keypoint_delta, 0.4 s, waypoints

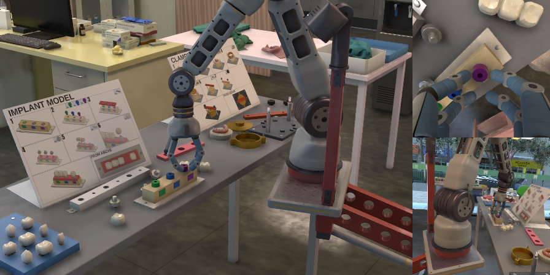R -62 757 1667, 3 99 -13, 98 0 20, 29, tips 19 -23 146, 18 22 146, -18 14 144, -18 -16 144. Base. Camera 826, 0 37 93, 100 0 0

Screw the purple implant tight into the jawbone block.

R500494501550500479497500557t500500500i500500500m500508502r500493502 B500500500
